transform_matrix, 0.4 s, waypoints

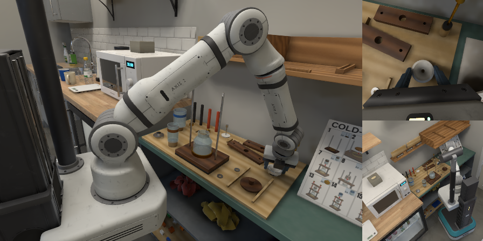R 653 -81 39, 37 29 -88, 62 -78 0, 57. Base. Camera -2 -472 520, 43 81 -40, 89 -46 4
matrix: 0.693 0.620 0.367 0.653 0.546 -0.785 0.294 -0.081 0.471 -0.003 -0.882 0.039; gripper: 0.057
base: 0.000 0.000 0.000

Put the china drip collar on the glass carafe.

matrix: 0.692 0.624 0.363 0.647 0.553 -0.781 0.290 -0.079 0.465 0.000 -0.885 0.060; gripper: 0.045
base: 0.001 0.000 0.001
